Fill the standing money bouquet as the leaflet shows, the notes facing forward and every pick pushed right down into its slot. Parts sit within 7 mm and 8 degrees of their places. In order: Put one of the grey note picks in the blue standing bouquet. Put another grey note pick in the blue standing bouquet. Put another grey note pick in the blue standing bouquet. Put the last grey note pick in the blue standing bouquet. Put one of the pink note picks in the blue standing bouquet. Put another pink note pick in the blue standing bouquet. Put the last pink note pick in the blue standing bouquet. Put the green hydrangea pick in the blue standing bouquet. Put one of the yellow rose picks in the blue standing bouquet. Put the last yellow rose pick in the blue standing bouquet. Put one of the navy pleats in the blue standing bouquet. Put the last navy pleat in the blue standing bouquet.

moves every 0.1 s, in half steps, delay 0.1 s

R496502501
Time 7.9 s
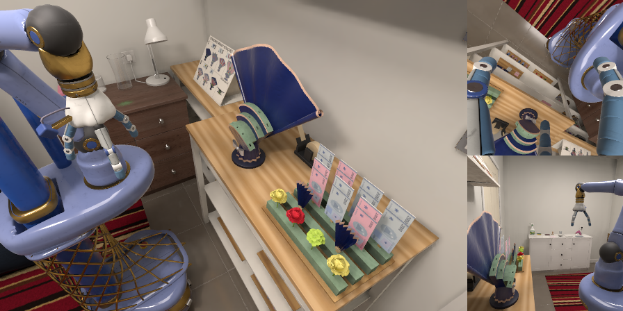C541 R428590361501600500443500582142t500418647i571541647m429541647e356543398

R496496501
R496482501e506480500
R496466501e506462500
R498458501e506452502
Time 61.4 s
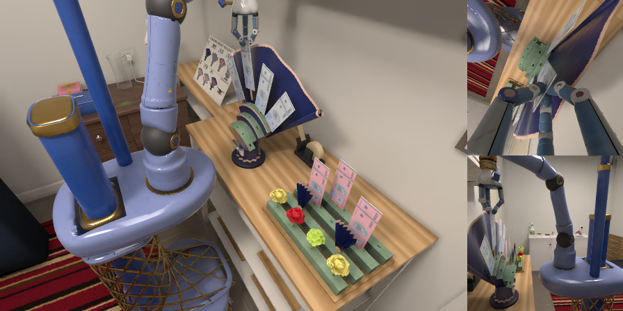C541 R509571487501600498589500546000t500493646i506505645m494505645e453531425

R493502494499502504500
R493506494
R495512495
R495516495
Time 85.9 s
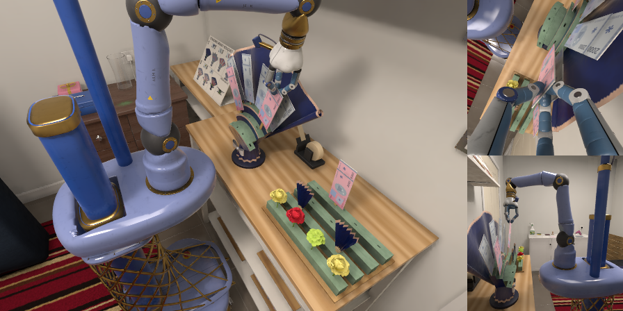C541 R530586426491596527590496544000t500491646i505504646m494504646e448527403

R493504511
hold
R494500498502500501500
hold
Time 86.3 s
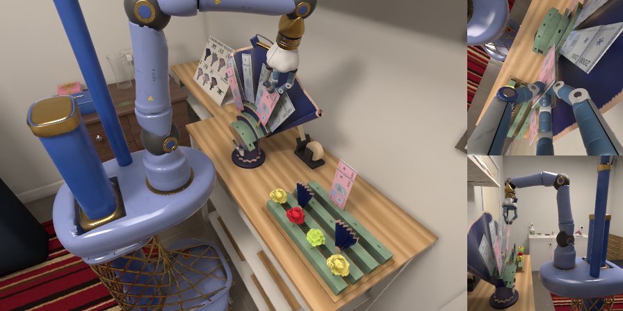C541 R529587430490595528590496544000t500491646i505504646m494504646e448527402

hold
R499504496502500499500
R501508496
R498512499
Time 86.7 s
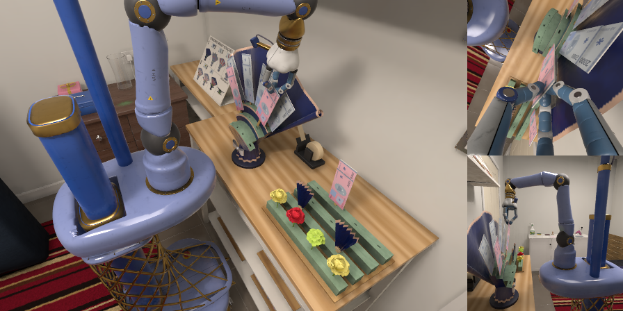C541 R529588430490595530590495544000t500491646i505504646m494504646e448527403

R495516505
R493520511500500500500
R494526513
R496530515503500495500
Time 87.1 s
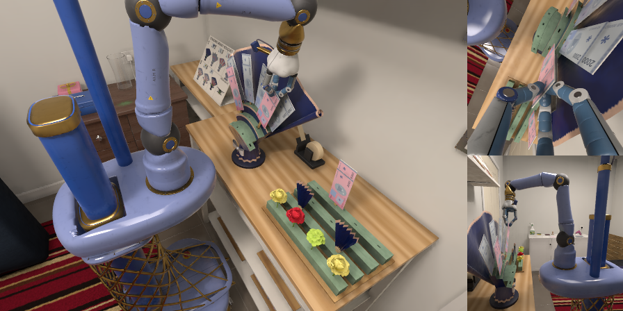C541 R530591431490595530590495544000t500491646i505504646m494504646e448527403

R496530515508504488500
R491526512509506482500
R487524509509506482500
R490514506505504489500
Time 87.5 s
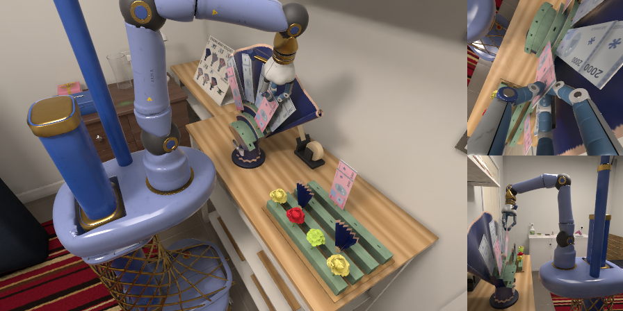C541 R530597434496594533590489542000t500491646i505504646m494504646e445527400

R493508502
hold
hold
R493504502t500511494i485490489m514491490
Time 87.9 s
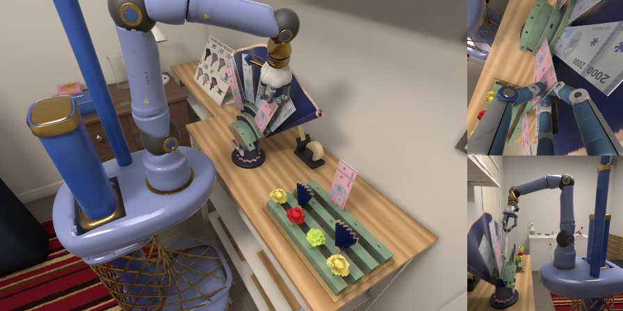C541 R529598434503593536590482540000t500492645i505504646m494505646e442527397

R495502503t500504497i493494494m507495494
Rt500490500i508503499m493503499
R496502501t500481501i518509500m483509501
R496498499t500480502i518509502m482509502
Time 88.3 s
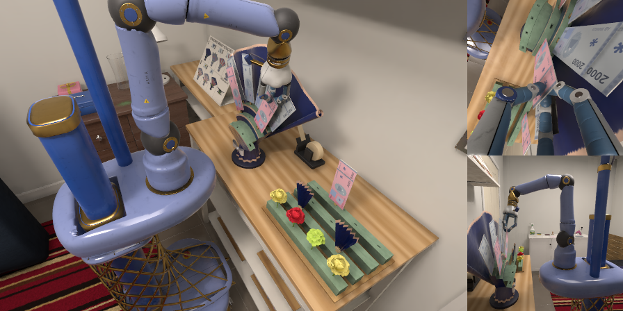C541 R529598435503593536590482540000t500492645i505505646m494505645e442527397

Rt500487501i514508502
R497496497
R497494495t500499500
R498486491t500501500
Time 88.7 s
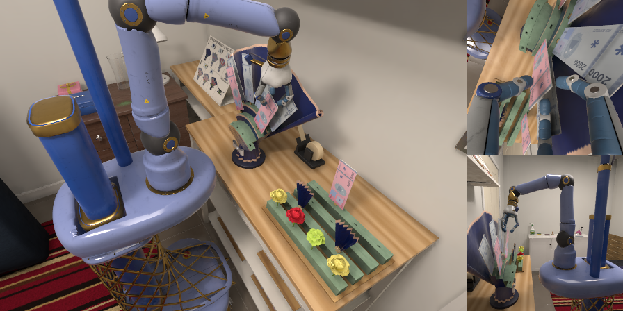C541 R529598435503593536590482540038t500472647i522513647m477513647e442527397

R499478487
R500468484
R502460478
R495462464
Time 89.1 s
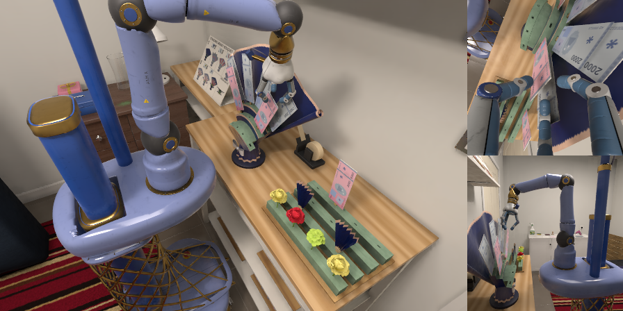C541 R530594432503593536590482540040t500472646i524514647m475514647e442527397

R489468449498500499500
R498482439494500500500
R515496436492498500500
R543510435489498501500
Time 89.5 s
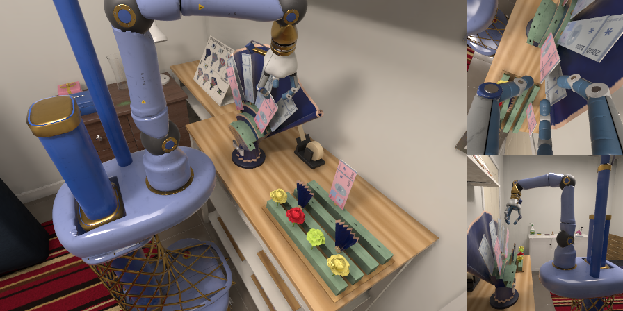C541 R530587423503594534590482540040t500472646i524514647m475514647e441527396

R561518434487500501500
R572524433485500500500e633528582
R575528431485500500500
R575530435485500500500
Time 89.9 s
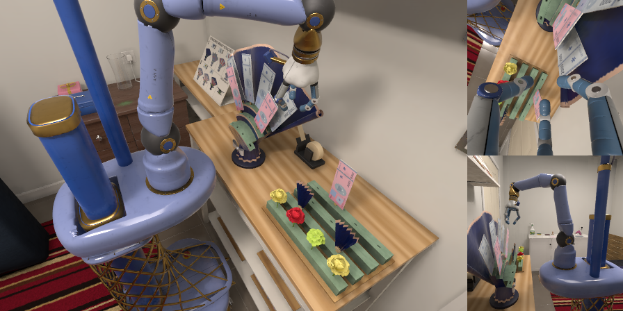C541 R542590408502596527590487542040t500472646i524514647m475514647e455528405

R579536438485500500500
R580546449486500498500
R581558462484500498500
R579566476484500498500
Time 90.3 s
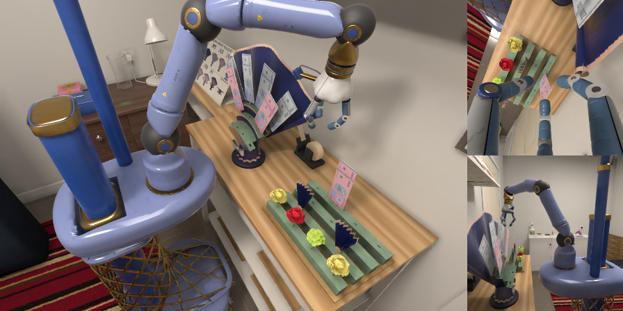C541 R559597396500599517589492544040t500472646i524514647m475514647e477536411

R577572482484500500500
R573572484484502498500
R566572487486500498500
R548566492490500497500
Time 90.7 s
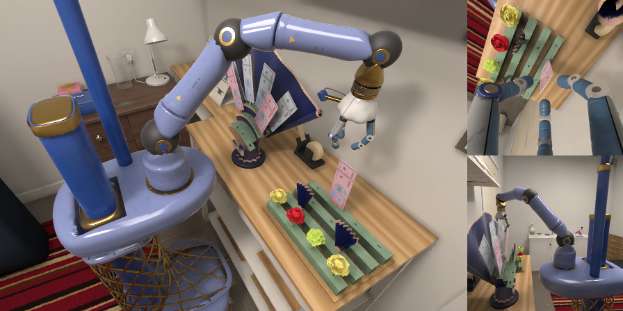C541 R576611391499600505589498545040t500472646i524514647m475514647e494548413

R530558496493500496500
R511534499
hold
hold
